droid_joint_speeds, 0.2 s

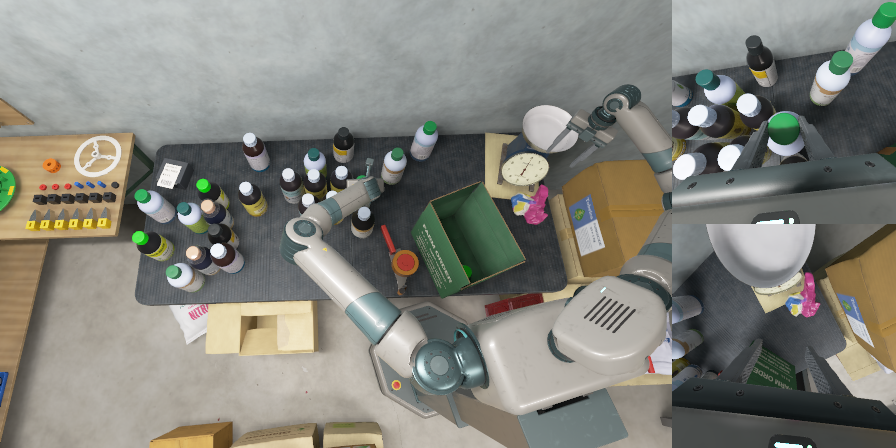R joints 58 64 -48 89 86 -104 -103, 567 -502 1156, -10 15 -98, -84 -55 0, 80. L joints 84 33 -116 93 49 -44 70, 740 169 998, 50 -13 -86, -25 -97 0, 53. Torso joints 930. Base. Camera 171 417 2279, 32 -7 -95, -28 -96 -2

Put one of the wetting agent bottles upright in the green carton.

[-0.02, 0.00, 0.00, 0.00, -0.01, 0.03, -0.01, 0.38, 0.36, 0.11, 0.07, 0.28, 0.35, -0.23, -0.15, 0.67, 0.013, 0.000, 0.000, 0.00]
